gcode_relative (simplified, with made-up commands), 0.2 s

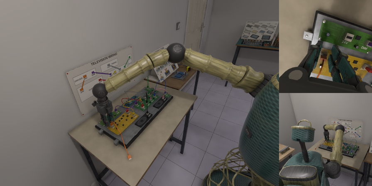R 955 -53 74, -1 0 -100, -44 -90 0, 27. Base. Camera 584 549 718, 20 -81 -55, -98 -20 -7

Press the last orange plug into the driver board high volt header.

G91 G1 X-0.6 Y0.2 Z4.9
